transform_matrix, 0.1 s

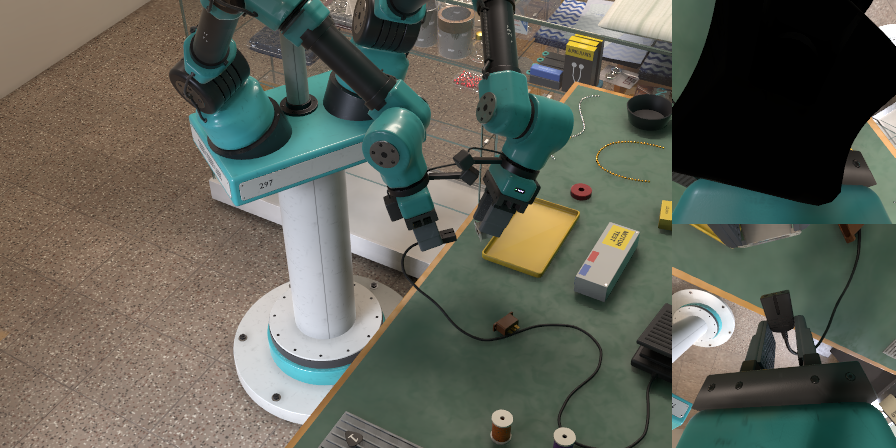R 666 -53 105, 27 19 -94, 92 -33 20, 27. L 702 44 123, 3 -49 -87, -92 33 -22, 32. Camera 1705 -646 1183, -70 29 -66, 43 90 -6
right matrix: 0.277 0.921 0.273 0.666 0.925 -0.332 0.185 -0.053 0.261 0.201 -0.944 0.105; gripper: 0.027
left matrix: -0.390 -0.920 0.029 0.702 -0.806 0.326 -0.494 0.044 0.445 -0.216 -0.869 0.123; gripper: 0.032

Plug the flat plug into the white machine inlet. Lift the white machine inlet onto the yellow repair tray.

right matrix: 0.276 0.922 0.273 0.667 0.925 -0.331 0.185 -0.051 0.261 0.202 -0.944 0.105; gripper: 0.001
left matrix: -0.390 -0.921 0.029 0.702 -0.806 0.326 -0.494 0.044 0.445 -0.215 -0.869 0.123; gripper: 0.000
